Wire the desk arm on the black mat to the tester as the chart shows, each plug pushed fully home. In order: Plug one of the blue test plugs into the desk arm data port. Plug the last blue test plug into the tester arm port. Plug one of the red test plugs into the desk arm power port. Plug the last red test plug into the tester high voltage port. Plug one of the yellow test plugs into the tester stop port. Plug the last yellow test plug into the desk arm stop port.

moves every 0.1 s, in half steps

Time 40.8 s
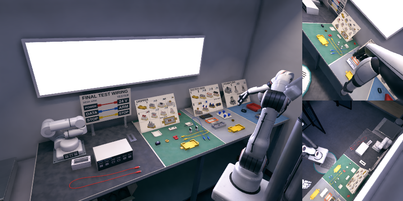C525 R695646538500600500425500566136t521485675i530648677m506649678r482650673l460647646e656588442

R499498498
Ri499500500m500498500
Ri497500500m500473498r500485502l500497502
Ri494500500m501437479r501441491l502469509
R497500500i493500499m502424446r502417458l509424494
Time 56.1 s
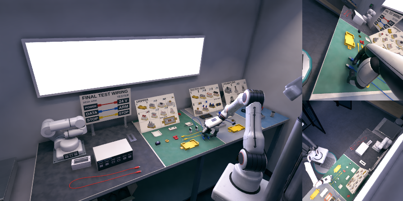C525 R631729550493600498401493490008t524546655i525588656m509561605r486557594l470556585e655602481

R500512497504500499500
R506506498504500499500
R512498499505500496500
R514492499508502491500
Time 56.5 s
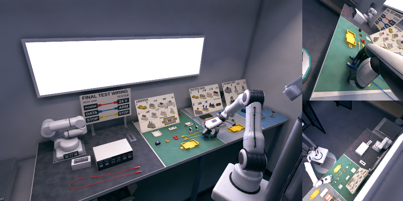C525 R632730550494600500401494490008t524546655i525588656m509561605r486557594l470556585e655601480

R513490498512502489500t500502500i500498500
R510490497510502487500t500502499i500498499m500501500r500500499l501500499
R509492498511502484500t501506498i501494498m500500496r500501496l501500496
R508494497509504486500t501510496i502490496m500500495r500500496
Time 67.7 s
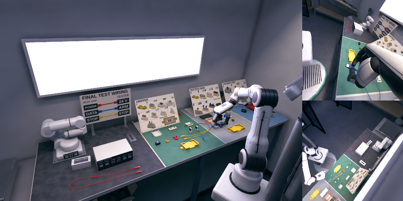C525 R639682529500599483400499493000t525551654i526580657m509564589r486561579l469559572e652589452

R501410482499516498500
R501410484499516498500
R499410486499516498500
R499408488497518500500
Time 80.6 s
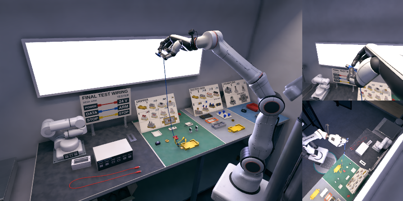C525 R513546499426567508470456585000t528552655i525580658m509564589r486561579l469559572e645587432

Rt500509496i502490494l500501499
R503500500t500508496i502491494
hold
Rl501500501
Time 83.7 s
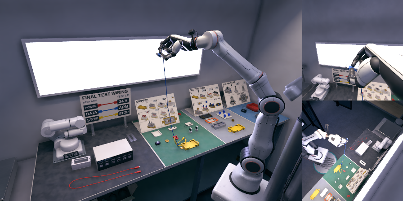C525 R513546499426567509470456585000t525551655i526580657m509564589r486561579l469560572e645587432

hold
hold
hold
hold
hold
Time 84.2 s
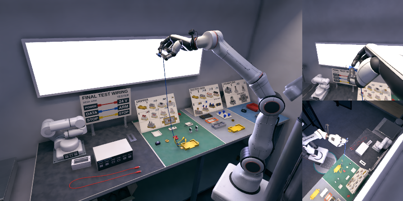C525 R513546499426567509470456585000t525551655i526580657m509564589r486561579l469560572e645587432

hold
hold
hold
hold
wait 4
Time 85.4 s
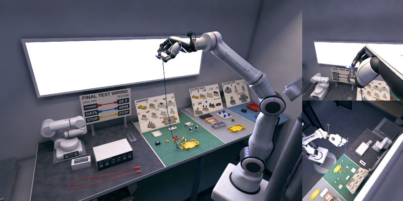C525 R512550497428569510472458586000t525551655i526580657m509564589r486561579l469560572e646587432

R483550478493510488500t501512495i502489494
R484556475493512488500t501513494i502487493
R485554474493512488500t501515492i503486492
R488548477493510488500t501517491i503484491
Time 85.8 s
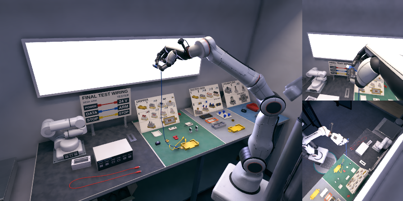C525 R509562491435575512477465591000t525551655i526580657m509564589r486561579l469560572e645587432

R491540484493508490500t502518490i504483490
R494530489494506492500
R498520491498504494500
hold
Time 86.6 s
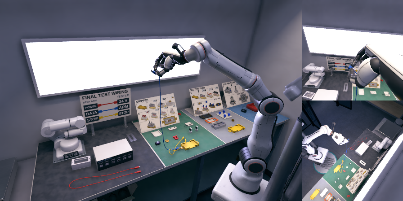C525 R508569489440579513479469593000t526551655i526580658m509565588r486562578l468560571e643587433

R503498500i501492495r499500500 B502505500
B506513500
Rm500499501 B510523499
B514533499
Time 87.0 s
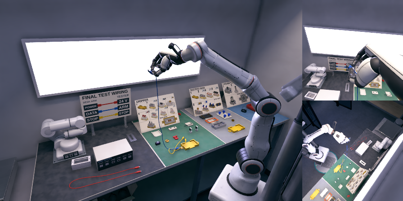C525 R501568486440579512479469593000t527551655i526580658m509564589r485562579l469560572e637587430

B517541499
B520548499
B522553498
B525558498
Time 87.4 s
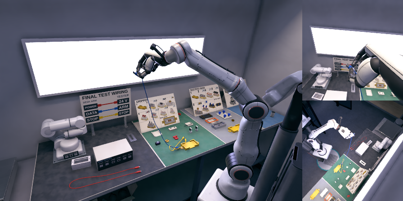C525 R480569476440579513479469593000t527551655i526580658m509564589r485562579l469560572e618587420

B526560498
B525560498
B525559499
B524557499
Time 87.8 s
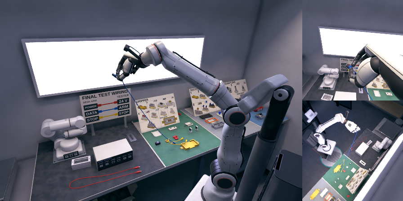C525 R454569464440579513480469593000t527551655i526580658m509564589r485562579l469560572e591587408

Rt501509496 B522552498
B519546498
B517539499
B513531499
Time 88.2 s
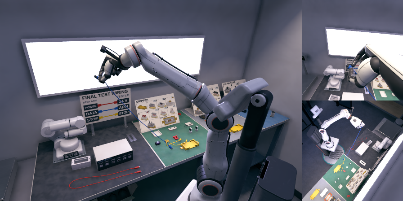C525 R437569457440579514480469593000t526551655i526580658m509564589r485562579l469560572e571587398

B509522499
B505511500
hold
hold
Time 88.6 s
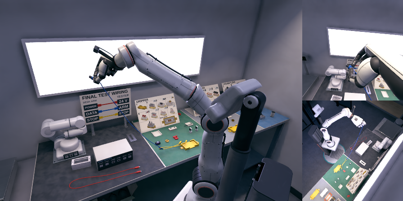C525 R431569455440579514480469593000t526551655i526580658m509564589r485562579l469560572e565587396

hold
hold
hold
R503498500
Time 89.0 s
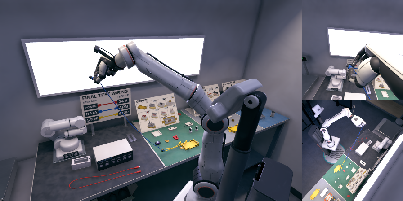C525 R431569454440579514480469593000t526551655i526580658m509564589r485562579l469560572e565587396

hold
hold
hold
hold
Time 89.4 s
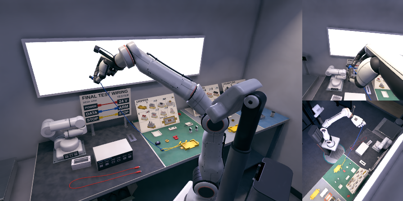C525 R431569454440579514480469593000t526551655i526580658m509564589r485562579l469560572e565587396

hold
Rt500509496
hold
hold
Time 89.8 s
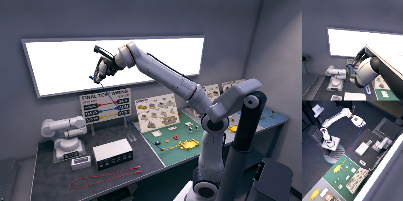C525 R431569454440579514480469593000t526551655i526580658m509564589r485562579l469560572e565587396

hold
hold
hold
hold
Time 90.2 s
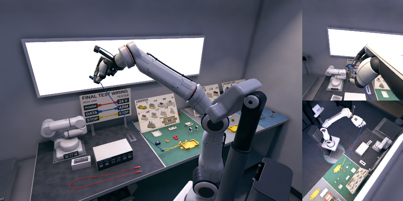C525 R431569454440579514480469593000t526551655i526580658m509564589r485562579l469560572e565587396

hold
hold
hold
hold
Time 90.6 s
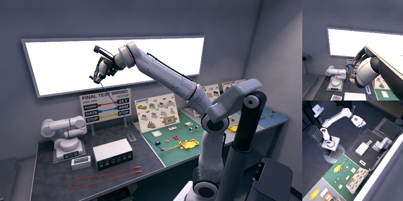C525 R431569454440579514480469593000t526551655i526580658m509564589r485562579l469560572e565587396

hold
hold
hold
hold
hold
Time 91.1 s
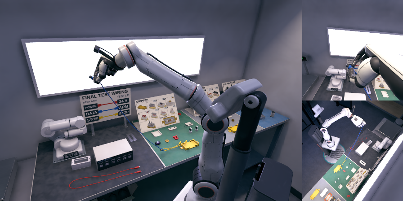C525 R431569454440579514480469593000t526551655i526580658m509564589r485562579l469560572e565587396

R491500494t500508497i502491495
R476504485501498502500
R460508477502498503500
R454508472504498505500
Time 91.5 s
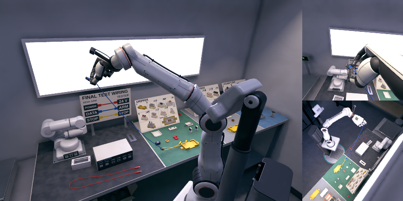C525 R426570451439578514480468593000t526551655i526580658m509564589r485562579l469560572e563587396

R450510470502498506500
R447512469502498506500
R447512469504496505500t500511495i502490494
R449514468504496505500t500512494i502488493
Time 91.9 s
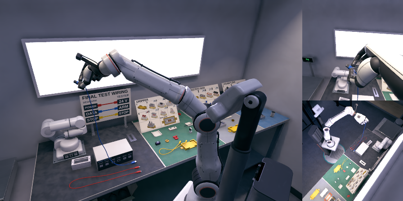C525 R414572444436576514479465591000t526551655i526580658m509564589r485562579l469560572e556588396

R454514472502498506500t500514493i502487492
R461512474502498506500t501513494i502488493
R471508482t501514493i503487492
R480506487t501513493i502488493
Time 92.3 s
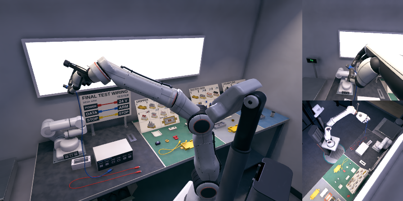C525 R404575438434574515479463591000t525551655i526580657m509564589r485562579l469560572e550589396

R490504493500498503500t501511494i502490494m500501499
R498500497t501509495i502492495
hold
hold
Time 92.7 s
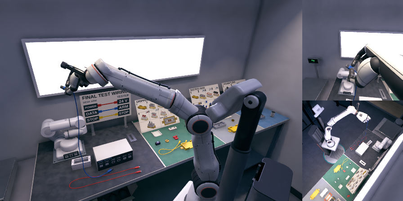C525 R402576437433573515479463590000t525551655i527580657m509565588r485562579l469560572e549589396

Ri501492496m500499501
hold
hold
hold
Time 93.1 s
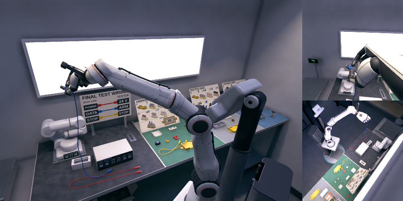C525 R402576437433573514479463590000t525551655i526580657m509564589r485562579l469560572e549589396

hold
hold
R520480507502498503500
R539460516504496505500
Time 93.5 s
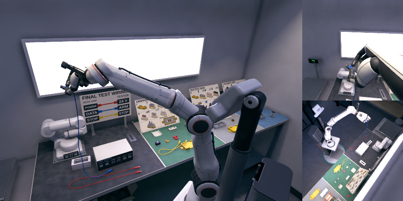C525 R403575438433573515479462590000t525551655i526580657m509564589r485562579l469560572e551589396

R558434524503494508500t501510495i501491495
R562418529503492508500t501509496i501492496
R568406531503492508500t501510495i502491495
R572404533504494505500t501512494i502489494
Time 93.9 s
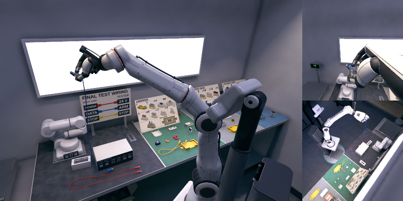C525 R415558444428568513476459588000t525551655i526580657m509564589r485562579l469560572e559587396

R574408535502496503500t501511495i502490495
R571420535501496502500t500509496i501492496m500501499
R572440536499498498500
R574462535499500496500t501510495i502491495
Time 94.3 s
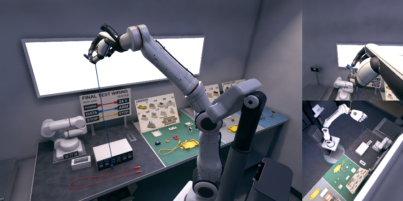C525 R431541451427568511473458587000t525551655i526580658m509564588r485562579l469560572e560587398

R572480536499502496500i502491495m500500501
R574490535499502496500
R574496535500502493500t501511494i501489494
R572498533500502493500t501513493i502488493
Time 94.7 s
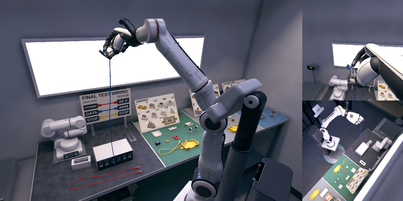C525 R447538459430571510472460587000t525551655i526580658m509564589r485562579l469560572e566587396

R571500535500502493500t502515492i503486492
R572498536500502493500t502517492i503484491
R572498536500502493500t502518491i503483490
R571498535500502493500
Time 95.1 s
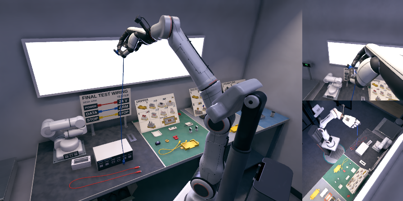C525 R461538466433573510471461588000t525551655i526580658m509564589r485562579l469560572e571587394

R571500535500502493500
R571500535500502493500
R571500535500502493500
R571502535500502493500
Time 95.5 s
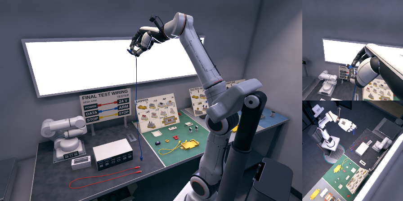C525 R478538475436576510470463588000t525551655i526580658m509564589r485562579l469560572e572587393

R571508535500502493500
R569514536498502491500
R569522536498500491500
R562532533497502492500
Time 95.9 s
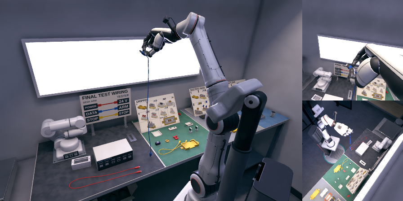C525 R494541483440579510469465588000t525551655i526580658m509564589r485562579l469560572e571587392

R536544518494506489500
R499554498492510486500
R467570482487516482500
R451584474484520479500
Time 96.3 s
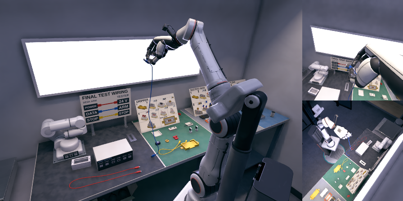C525 R496554483448585508473474593000t525551655i526580658m509564589r485562579l469560572e574587387

R443588470486520481500
R440586467486522485500
R439588465486524488500
R438590467486524488500
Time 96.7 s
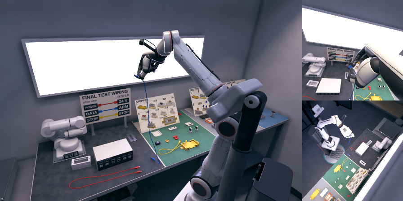C525 R485572477458590507485485598000t525551655i526580658m509564589r485562579l469560572e579587387

R438592467488524487500
R439596465487524490500
R443596467488524491500
R448598467488526491500
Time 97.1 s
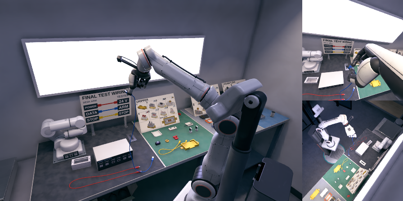C525 R472593469466594507504494600000t525551655i526580658m509564589r485562579l469560572e577587391

R450602470488528491500
R454604472490528493500
R458606471490528493500
R464608472490528493500
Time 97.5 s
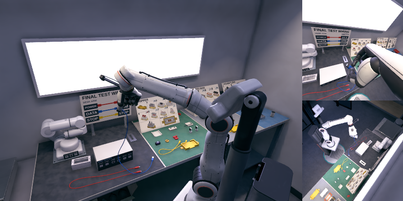C525 R460619461474596507528501596000t525551655i526580658m509564589r485562579l469560572e568587395

R468608474492528493500
R472610476492528493500
R479612478492530493500
R483614480492530493500
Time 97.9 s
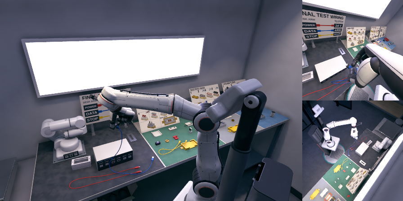C525 R454644455481598508550503587000t525551655i526580658m509564589r485562579l469560572e556588398

R490612483492530493500
R495614484494530495500
R502616486494530495500
R507614490494528495500
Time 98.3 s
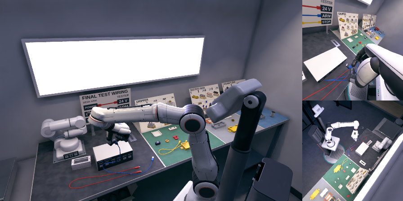C525 R453669451487599507569504573000t525551655i526580658m509564589r485562579l469560572e543591400

R514614495495528494500
R518614497496528495500
R523612498496528495500
R528610501496524495500
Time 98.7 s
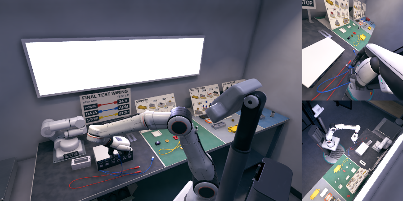C525 R456695450493599507583502556000t525551655i526580658m509564589r485562579l469560572e532596403

R528600504498520497500
R526588508498516497500
R518568507499510498500
R512548506499504498500
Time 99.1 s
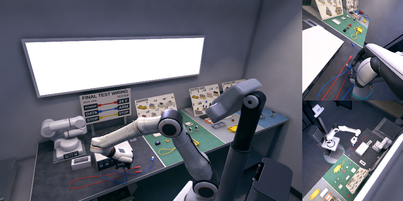C525 R461715452497600507590500545000t525551655i526580658m509564589r485562579l469560572e524601406

R507528502
R504510502
Rt501517491i503484491m500500499
R503498500t501512493i502488493
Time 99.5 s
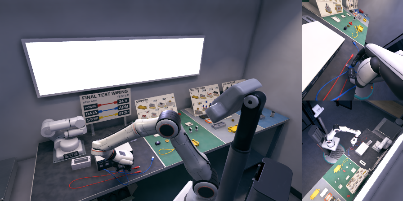C525 R462720452497600507590499544000t525551655i526580658m509564589r485562579l469560572e522602407

Rt500509495i501492495
hold
Ri502491495
Rt501508496
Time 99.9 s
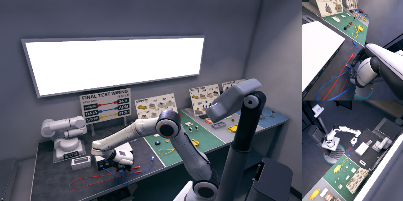C525 R462720452497600507590499544000t525552655i526581658m509564588r485562579l469560572e522602407

hold
hold
hold
hold
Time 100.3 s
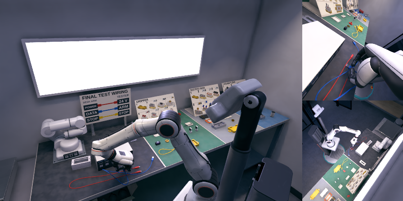C525 R462720452497600507590499544000t525552655i526580658m509564588r485562579l469560572e522602407

hold
hold
R504500509499500498500
R507504520498500497500
R507508530496500495500
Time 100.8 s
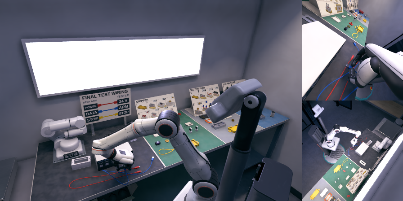C525 R463720454499600506590499544000t525552655i526580658m509564588r485562579l469560572e521602408

R506510535496500495500
R507514540496500495500
R506518538498498494500
R504520532499498496500
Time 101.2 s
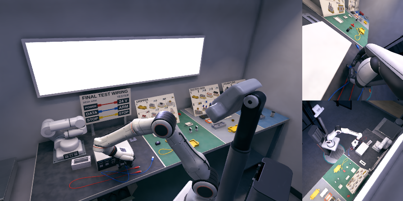C525 R464724463504600503589495545000t525552655i526580658m509564588r485562579l469560572e518606412

R501522524499500498500
R500522517
R502520509
R502512503t500506498i501494497m500500501
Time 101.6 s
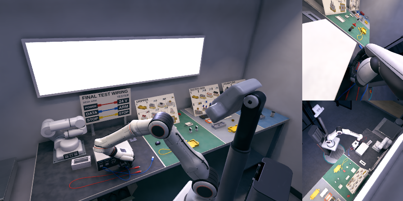C525 R463728466504600502589495545000t525557651i527574654m509564588r485562579l469560572e515609415

R501508502t500503500i500497499
Rt500501500i500499500m500499500l500500501
Rt501499500i500500501m500500499l500500501
Rt501498500i500501500l501500500
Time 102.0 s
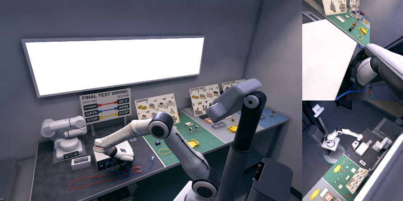C525 R463729466504600502589495545000t525556651i527575654m509564588r485562579l468560572e515609415

R504508499t501498501i500502500l501500500
Rt501497501i500503500
Rt500494502i499507501m500499503r500499502l500499502
Rt500491503i499510502m500498509r500500505l501497506
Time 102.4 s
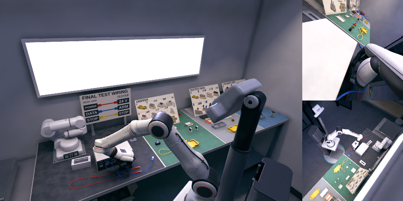C525 R463730466504600502589495545000t525551652i526581655m509564590r485561580l468559573e515609415

Rt499490503i498509502m500497511r500498506l501498505
Rt499492503i499504502m500498510r501497509l502498507
Rt499499501i499500501m500500508l501500504
R502502499508500507500t500504500m500500503r500500504l500500502
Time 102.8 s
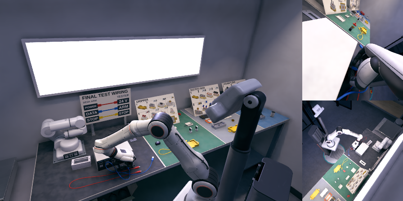C525 R463730466504600503589495545009t524544655i525587657m509561603r486558590l469557581e514609415

R502508496515500514500m499501503r500500503l500500502
R504510492519500516500l500500502
R504506495518500514500
R502504496513498510500r500499502l501499502
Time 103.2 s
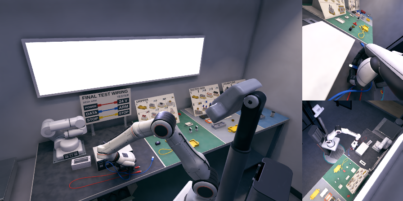C525 R463732466493598516589499545005t524547654i525587657m509562604r486558592l469557583e517606411

R502504499508498507500i500499500m500500501l501499501
Ri500498499l501499501
Rt500502499i501496499m500500497r500500497l501500498
Rt501503498i501495498m500500495r500500496l501501496
